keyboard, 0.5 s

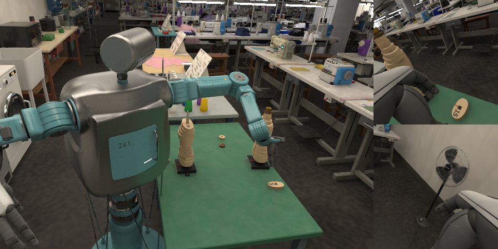R -311 443 387, 24 95 19, 62 0 -78, 96, tips 15 -11 123, 21 103 125, 4 104 125. L 415 670 995, 28 95 -12, -39 0 -92, 63, tips 16 -8 125, 21 -86 126, 4 -86 125. Base. Camera 866, 2 46 89, 100 -4 0

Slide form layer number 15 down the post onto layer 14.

L> d58 f77 w43 q16
